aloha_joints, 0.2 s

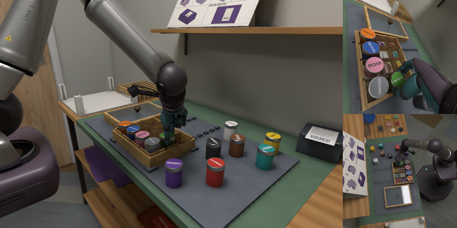R joints -10 34 -44 113 -106 -60 57, 470 -74 74, -4 -1 -100, 70 71 -3, 40, tips 16 17 124, 24 73 125, 7 71 125, -10 43 56, -22 42 51. Torso joints 603. Base. Camera 93 -549 394, 59 72 -37, 77 -64 -1
[-0.177, 0.594, -0.762, 1.970, -1.855, -1.043, 1.003, 0.42, 0.016, 0.017, 0.124, 0.024, 0.073, 0.125, 0.007, 0.071, 0.125, -0.010, 0.043, 0.056, -0.022, 0.042, 0.051, 0.603, 0.000, 0.000, 0.000]

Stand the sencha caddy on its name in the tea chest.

[-0.176, 0.599, -0.759, 1.968, -1.851, -1.042, 1.001, 0.41, 0.016, 0.016, 0.124, 0.024, 0.074, 0.125, 0.007, 0.072, 0.125, -0.011, 0.042, 0.057, -0.022, 0.042, 0.051, 0.603, 0.000, 0.000, 0.000]
